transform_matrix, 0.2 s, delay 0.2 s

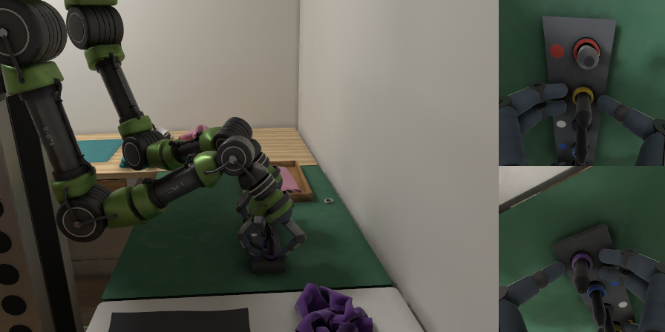R 536 -267 25, 0 0 -100, -96 29 0, 39, tips 0 -29 129, 12 28 131, -12 28 131. L 533 -111 24, 0 0 -100, 100 -4 0, 34, tips 0 27 130, 12 -25 130, -12 -25 131. Base. Camera 465 -1064 509, 3 94 -33, 100 -4 -2
right matrix: -0.288 -0.958 0.002 0.536 -0.958 0.288 0.002 -0.267 -0.003 -0.001 -1.000 0.025; gripper: 0.039; thumb: 0.000 -0.029 0.129; index: 0.012 0.028 0.131; middle: -0.012 0.028 0.131
left matrix: 0.044 0.999 -0.002 0.533 0.999 -0.044 0.000 -0.111 0.000 -0.002 -1.000 0.024; gripper: 0.034; thumb: 0.000 0.027 0.130; index: 0.012 -0.025 0.130; middle: -0.012 -0.025 0.131
base: 0.000 0.000 0.000

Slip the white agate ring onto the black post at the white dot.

right matrix: -0.288 -0.958 0.002 0.536 -0.958 0.288 0.002 -0.267 -0.003 -0.001 -1.000 0.048; thumb: 0.000 -0.028 0.129; middle: -0.012 0.028 0.130
left matrix: 0.043 0.999 -0.002 0.533 0.999 -0.043 0.000 -0.111 0.000 -0.002 -1.000 0.048; gripper: 0.035; thumb: 0.000 0.027 0.129; index: 0.012 -0.026 0.131; middle: -0.012 -0.026 0.131
